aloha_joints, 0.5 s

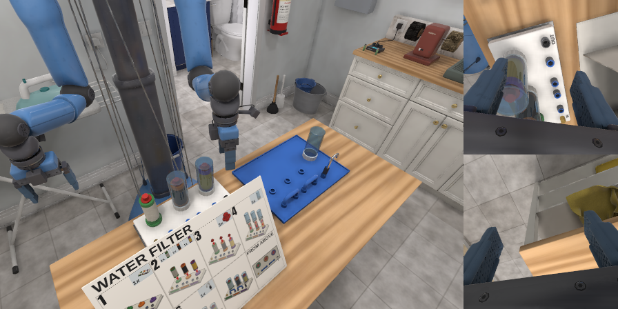R joints 25 -7 120 0 -113 -25, 352 -343 148, 0 0 -100, 0 100 0, 94. L joints -10 13 107 0 -113 -94, 510 137 207, 11 -3 -99, 96 -24 12, 73. Torso joints 843. Base. Camera 973 -104 727, -63 35 -70, 47 88 2
[-0.178, 0.227, 1.870, 0.007, -1.981, -1.632, 0.78, 0.439, -0.123, 2.093, 0.000, -1.967, -0.438, 1.00, 0.843, 0.000, 0.000, 0.000]

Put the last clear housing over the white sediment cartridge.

[0.084, 0.280, 1.765, -0.002, -1.980, -1.523, 0.78, 0.440, -0.124, 2.093, -0.001, -1.967, -0.439, 1.00, 0.843, 0.000, 0.000, 0.000]
